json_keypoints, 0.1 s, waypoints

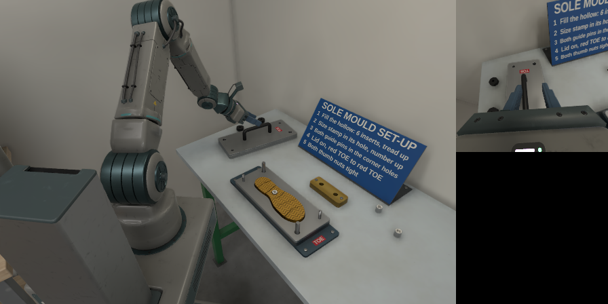R 633 -186 115, 38 -68 -63, -87 -49 0, 41. Base. Camera -366 -315 711, 78 20 -59, 18 -98 -9
{"arm": {"points": [587.9, -104.0, 190.2, 659.9, -170.9, 114.7, 606.2, -200.8, 115.0]}, "base": [0.0, 0.0, 0.000]}

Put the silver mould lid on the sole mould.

{"arm": {"points": [597.1, -102.5, 187.7, 671.5, -166.4, 112.0, 618.9, -198.2, 112.2]}, "base": [0.1, 0.0, 0.001]}
